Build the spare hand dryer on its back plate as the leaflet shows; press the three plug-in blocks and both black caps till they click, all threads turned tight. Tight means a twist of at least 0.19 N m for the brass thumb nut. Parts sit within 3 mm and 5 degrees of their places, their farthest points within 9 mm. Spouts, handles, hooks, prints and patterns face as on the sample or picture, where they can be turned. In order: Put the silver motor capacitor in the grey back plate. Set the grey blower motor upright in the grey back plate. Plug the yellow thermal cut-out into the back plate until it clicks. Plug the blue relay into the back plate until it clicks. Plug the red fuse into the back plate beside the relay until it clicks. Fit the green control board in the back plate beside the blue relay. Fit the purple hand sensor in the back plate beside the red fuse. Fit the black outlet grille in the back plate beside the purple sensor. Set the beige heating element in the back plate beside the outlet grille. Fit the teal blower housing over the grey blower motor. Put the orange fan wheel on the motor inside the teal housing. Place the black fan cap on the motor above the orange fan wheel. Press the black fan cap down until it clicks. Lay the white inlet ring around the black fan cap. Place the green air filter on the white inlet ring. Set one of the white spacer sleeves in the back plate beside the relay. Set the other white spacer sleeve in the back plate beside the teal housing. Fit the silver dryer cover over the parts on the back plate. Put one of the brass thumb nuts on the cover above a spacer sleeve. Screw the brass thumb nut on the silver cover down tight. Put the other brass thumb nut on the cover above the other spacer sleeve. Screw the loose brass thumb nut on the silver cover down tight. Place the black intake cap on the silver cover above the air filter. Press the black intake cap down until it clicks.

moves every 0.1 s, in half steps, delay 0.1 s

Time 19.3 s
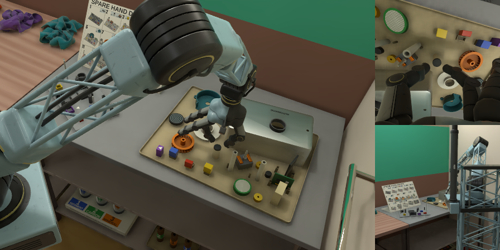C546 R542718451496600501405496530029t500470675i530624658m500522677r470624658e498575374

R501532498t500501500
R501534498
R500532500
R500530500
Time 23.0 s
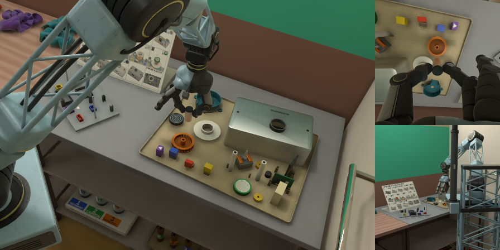C546 R514703470497600501407497536021t500477675i530598676m500521678r470598676e484562383

R405498567501506503500
R406500566502506501500
R405500567500506500500
R405500567500506500500
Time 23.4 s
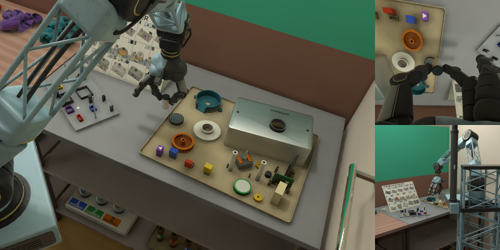C546 R494703484497600501409497541021t500477675i530598676m500521678r470598676e478560394

R407498568501506503500
R408500566501506503500
R406498566500506500500
R405500567500506500500
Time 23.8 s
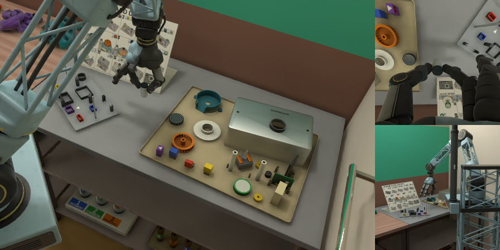C546 R475703497497600501411496545021t500477675i530598676m500521678r470598676e471559406

R405498567502506501500
R408500566502506501500
R406500566500506500500
R405500567500506500500
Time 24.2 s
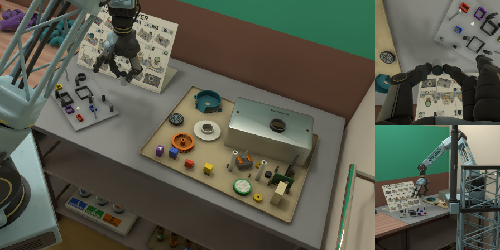C546 R456703511497600501413497549021t500477675i530598676m500521678r470598676e464560419

R406498566502506501500
R408498566502506501500
R406498566
R405500567502506501500e465524560
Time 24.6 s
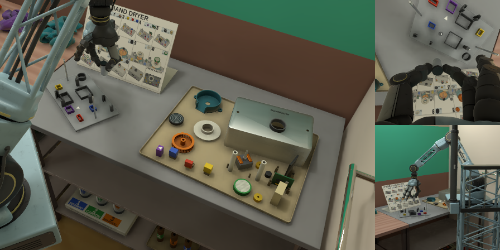C546 R436703524497600501415497553021t500477675i530598676m500521678r470598676e456563431

R408502566502506501500
R409510562500506500500
R420530556500504500500
R443562539502504501500
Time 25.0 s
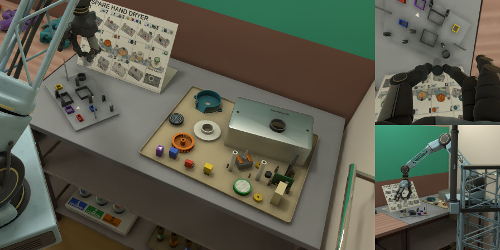C546 R417704538497600501417497556021t500477675i530598676m500521678r470598676e448569443

R471578521
R488574509
R497552503
R499526497
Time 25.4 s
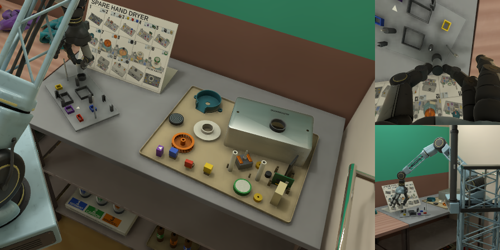C546 R411719542497600501418497557021t500477675i530598676m500521678r470598676e444578454

hold
hold
hold
hold
hold
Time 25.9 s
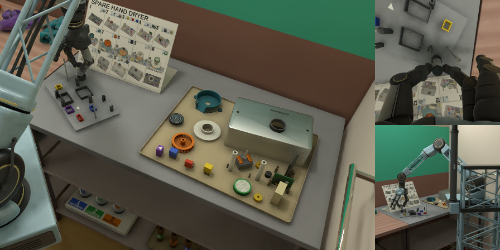C546 R411721542497600502418496557021t500477675i530598676m500521678r470598676e444579455

R502496501
hold
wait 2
R502504501
R502510501499500502500
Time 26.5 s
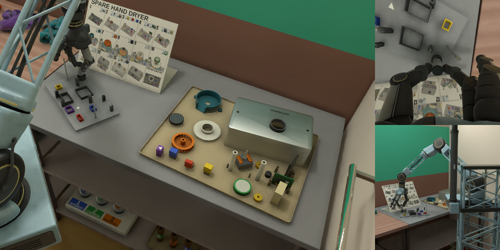C546 R411720542497600502418496557021t500477675i530598676m500521678r470598676e444579455

R503512499
R503510499
R501508498
R498510499
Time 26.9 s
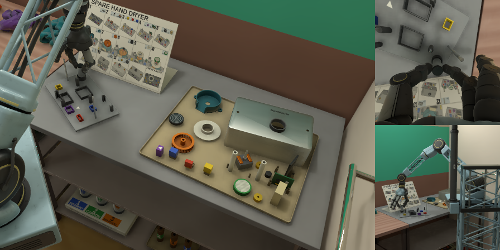C546 R412723542496600502418496557021t500477675i530598676m500521678r470598676e445581456

hold
R500502500
hold
hold
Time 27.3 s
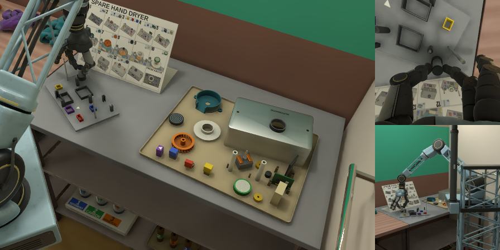C546 R412724542496600502418496557021t500477675i530598676m500521678r470598676e445581457

R501504498
R501508498
R501510498
R500508500
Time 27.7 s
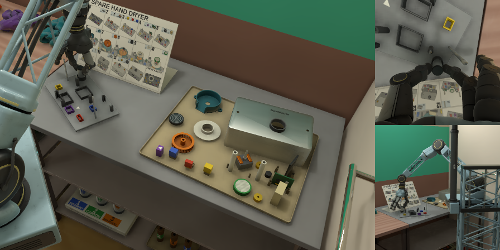C546 R412725542496600502418496557021t500477675i530598676m500521678r470598676e445582457

hold
hold
hold
Rt500504499m500494498
Rt500501500m500499500
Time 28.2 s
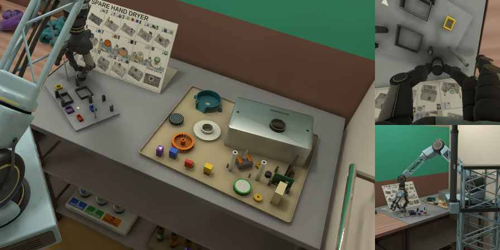C546 R412726542496600502418496557021t500477675i530598676m500521678r470598676e445582457

Rt500499500m500501500
hold
Rt500499500m500501500
R500500500t500498500
Rt500497500m500503500
hold
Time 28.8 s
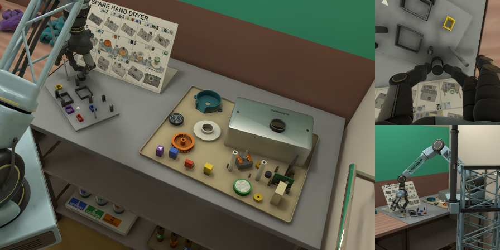C546 R412726542496600502418496557026t500474676i530598676m500523678r470598676e445582457

Ri500508496r500508496
Ri500515491r500515491
R501490498i500514491r500514491
R501474498i500517488r500517488
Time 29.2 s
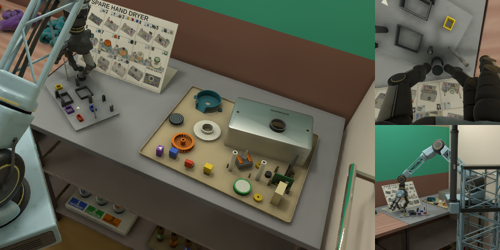C546 R412726542496600502418496557030t500472676i530608670m500526678r470608670e445582457

R501464498i500513489r500513489
R498464499i500510492r500510492
R498476499i500506495r500506495
R500488500
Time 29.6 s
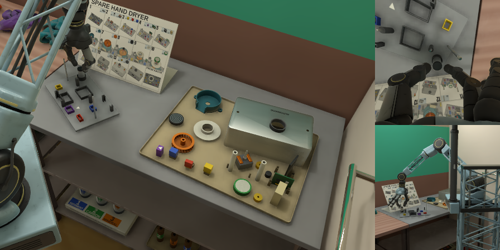C546 R411720542496600502418496557030t500472676i530623659m500526678r470623659e445579455

hold
hold
hold
R501478498t500504500m500496500
R506458496t500505500m500494500
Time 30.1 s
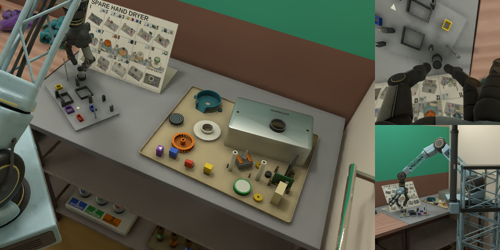C546 R412719542496600502418496557030t500472676i530625657m500526678r470625657e444579454

R525442484500498500500t500505500
R548444469500496500500t500503499m500495498
R575460453500492500500t500510497i500497502m500484494r500497502
R590482441500490500500t500501500i500500499m500499500r500500499
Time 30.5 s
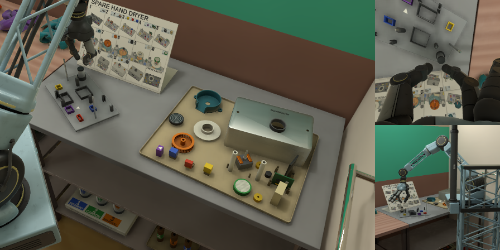C546 R416709539496600502417496556020t500477676i530625657m500520678r470625657e447572448

R595498437498490499500t500505499i500498502m500492498r500497502
R595500439498492499500t500498502i500502498m500507503r500502498e555488443
R593500438497492501500t500498501r500502499e555490443
R595500437499490502500
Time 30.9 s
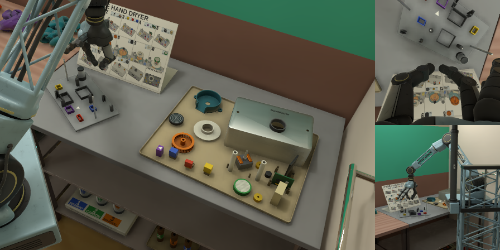C546 R435707527496600502413496550009t500481675i530624657m500513676r470622658e456567436

R597500438500490500500i500505496
R595500437500490500500i500505496
R595500439500492500500
R595500439498492499500
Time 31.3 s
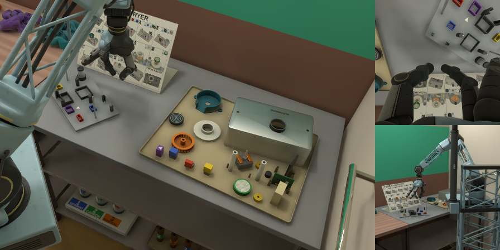C546 R454707515495600502410495543016t500479676i530623659m500519678r470625657e466565424

R595500439498490499500
R595500437498490499500
R595500437500490500500
R595498437500492500500
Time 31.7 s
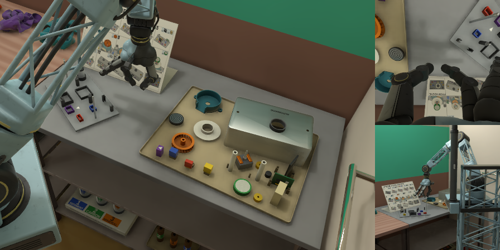C546 R474707502495600501407495537017t500479676i530625657m500519678r470625657e474564412

R595498439500492500500
R595500439500490500500
R595500439500490500500
R594500436498492499500e535514445
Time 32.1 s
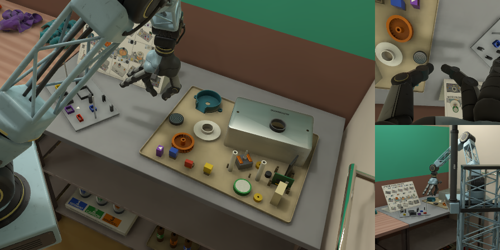C546 R494707490495600501405495531017t500479676i530625657m500519678r470625657e481565400

R594500436498492499500
R595500437500490500500
R595500439500490500500
R595500439500490500500
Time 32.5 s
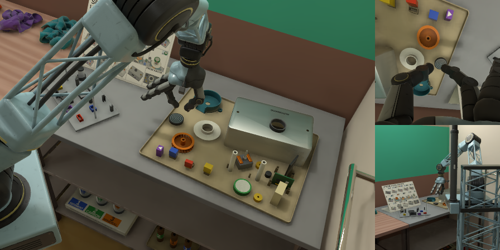C546 R513707477494600501403494524017t500479676i530625657m500519678r470625657e489568388

R595500439501490498500
R595500437501492498500
R594500436498492499500
R595500439498490499500
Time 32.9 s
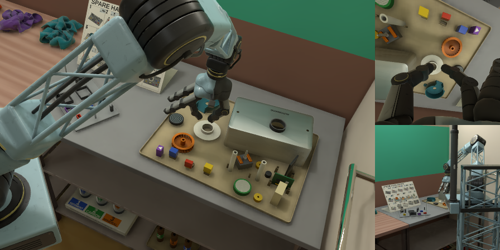C546 R532707465494600501402494517017t500479676i530625657m500519678r470625657e495572378

R595500439500490500500
R593500438500492500500
R593504438500492500500
R586510444501492498500
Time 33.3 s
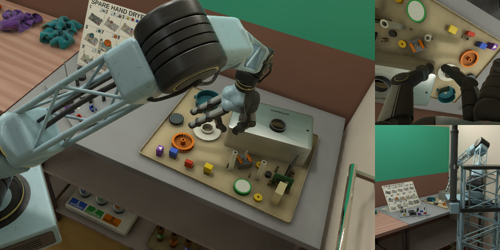C546 R552706452493600500401493511017t500479676i530625657m500519678r470625657e501578370

R562524459501494498500
R534534476499496497500
R511528493
hold
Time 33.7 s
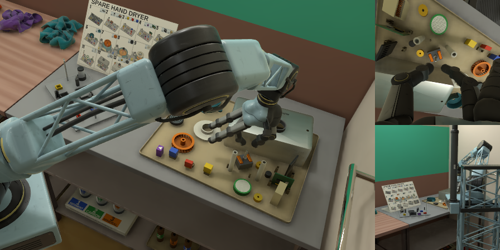C546 R565711443493600500400493506017t500479676i530625657m500519678r470625657e506585366

R500500500
hold
hold
hold
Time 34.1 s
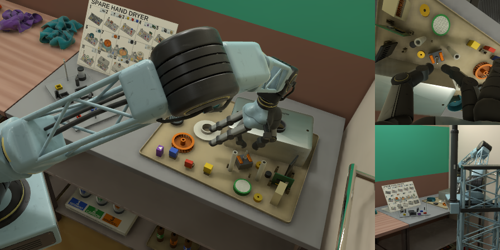C546 R566712443494600500400494506017t500479676i530625657m500519678r470625657e506585366

hold
R497500501
Re505506493
hold
hold
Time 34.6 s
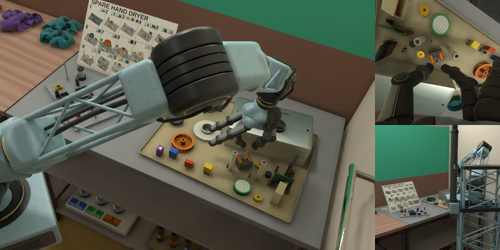C546 R566712443494600500400494506017t500479676i530625657m500519678r470625657e506585366

hold
R500516500
R498532499501500503500
R498540499
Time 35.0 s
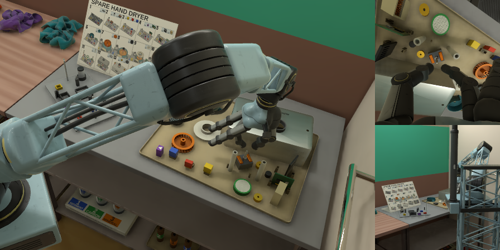C546 R566713443494600500400494506017t500479676i530625657m500519678r470625657e507586365

R500536500
R500532500
R500530500
R500518500
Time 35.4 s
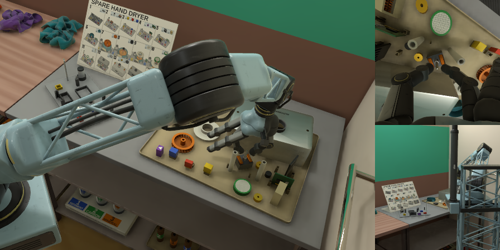C546 R565721443493600500400493506017t500479676i530625657m500519678r470625657e509591366

hold
hold
hold
Rt500501500m500498500
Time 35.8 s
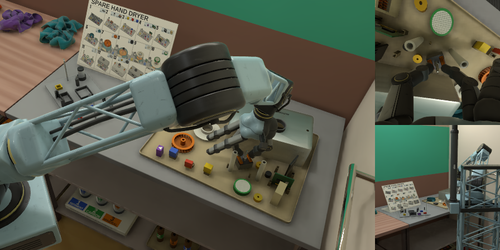C546 R565723443493600500400493506017t500479676i530625657m500519678r470625657e510592366

Rt500505500m500495500
hold
Rt500505500m500495500
Rt500505500m500495500
Rt500505500m500495500
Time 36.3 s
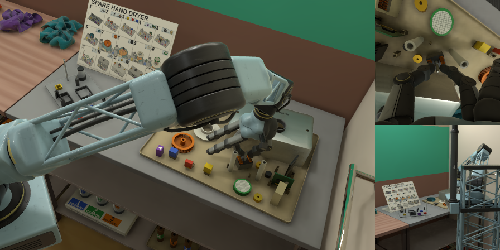C546 R565723443493600500400493506008t500483676i530625657m500514678r470625657e510592366

Rt500501500m500499500
Rt500506497i500498502m500489495r500498502
Rt500513494i500494505m500478489r500494505
Rt500518491i500492506m500472485r500491508
Ri500492506r500492507
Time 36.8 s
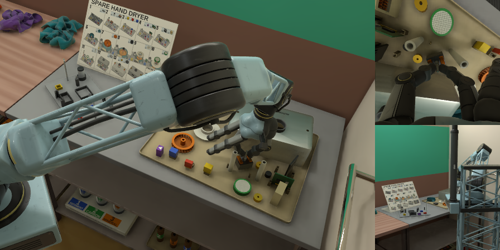C546 R565723443493600500400493506003t500485676i530623659m500511678r470623659e510592366

Rt500518491i500492506m500473485r500492506
Rt500518492i500492505r500492506
Ri500492505r500494504
Ri500492505r500498501
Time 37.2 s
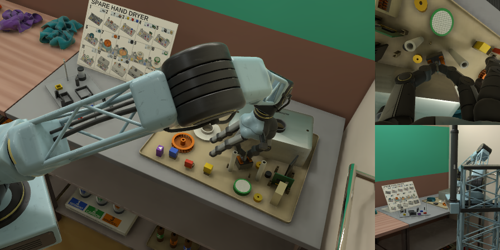C546 R565723443493600500400493506002t500486675i530613666m500511677r470610669e510592366

R500496500i500492505
R500480500i500492505r500502499
R500460500i500492504
R498442499i500492504
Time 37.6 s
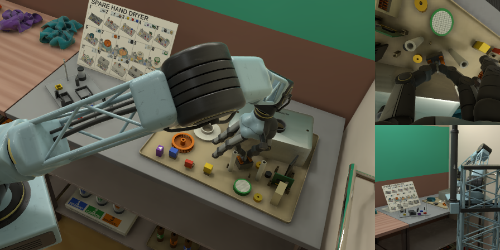C546 R565722443493600500400493506002t500486675i530603672m500511678r470604673e510591366

R497428501
R492410504500502500500
R481396510500504500500
R456406522500510500500
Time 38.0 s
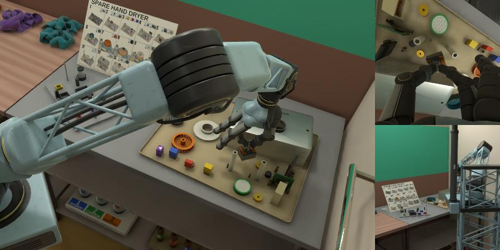C546 R565708444493600500400493506002t500486675i530596676m500511678r470607671e505583365

R434428535500516500500
R413460547497522501500
R402484552497524501500
R396498556500526500500
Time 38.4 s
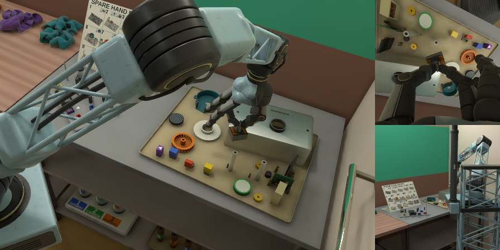C546 R553693450494600501402494517002t500486675i530595676m500511678r470607671e495571367

R395500555500526500500
R393498554499526502500e462468533
R395498555499524502500
R399498555502524501500
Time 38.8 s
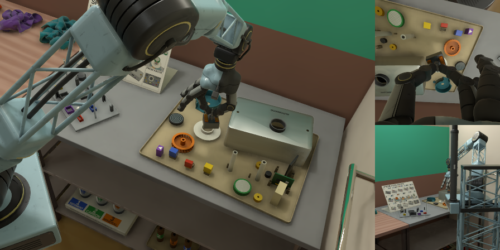C546 R531693461495600501406495535002t500486675i530595676m500511678r470607671e486563375

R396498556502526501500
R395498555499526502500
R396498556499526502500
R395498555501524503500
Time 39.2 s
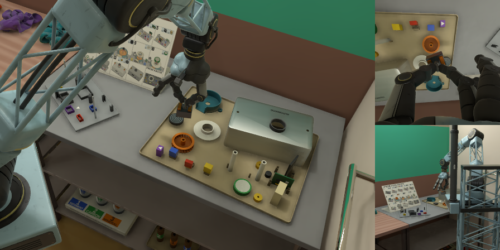C546 R510693472495600502414495551002t500486675i530595676m500511678r470607671e477557384

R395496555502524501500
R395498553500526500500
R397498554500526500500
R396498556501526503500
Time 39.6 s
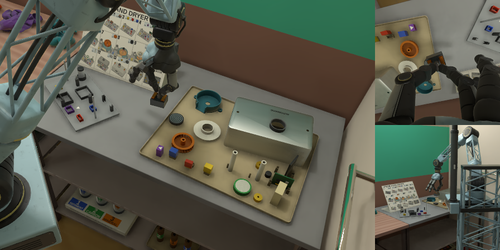C546 R488693483495600503425495566002t500486675i530595676m500511678r470607671e468552393

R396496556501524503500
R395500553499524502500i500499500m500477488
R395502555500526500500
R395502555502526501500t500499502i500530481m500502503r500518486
